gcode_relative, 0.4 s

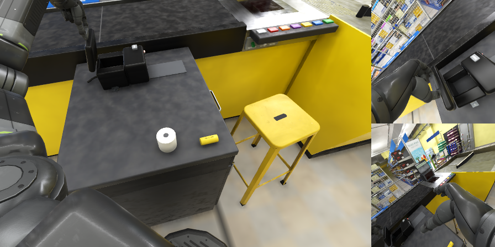R 387 81 474, 32 84 -44, 95 -31 9, 96, tips 15 -12 123, 21 106 124, 4 106 125, -13 107 122, -28 104 102. L 468 705 216, -2 2 -100, -71 -70 0, 28, tips 15 -18 124, 15 -77 125, 6 -45 63, -10 -43 56, -22 -42 51. Camera 86 43 525, 52 34 -79, 52 -86 -3

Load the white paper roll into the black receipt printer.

T1 G91 G1 X-0.3 Y0.2 Z0.1
T2 G91 G1 X-31.4 Y31.7 Z-3.6 A-6.5 B-6.6 C0.7 S12.6
